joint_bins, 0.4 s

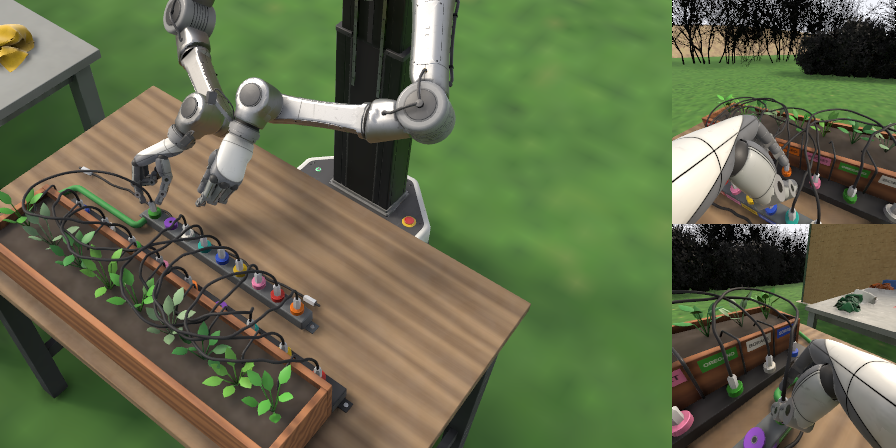R joints 35 15 -60 78 -11 -81 137, 698 -66 91, 46 27 -85, 51 -86 0, 8, tips 16 33 134, 17 69 136, 7 46 73, -11 45 65. L joints 49 42 -75 107 6 -76 138, 687 106 213, 38 -40 -83, -76 -64 -4, 11, tips 15 -31 134, 17 -71 135, 7 -47 80, -11 -44 71. Torso joints 867. Base. Camera 1334 932 1340, -52 -38 -77, -61 79 2

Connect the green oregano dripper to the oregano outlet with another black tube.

127 129 128 130 128 127 128 12 128 130 129 128 124 128 128 127 134 128 126 131 128 128 128 128 128 128 128 27 128 128 128 128 128 128 128 128 128 128 128 128 128 128 128 128
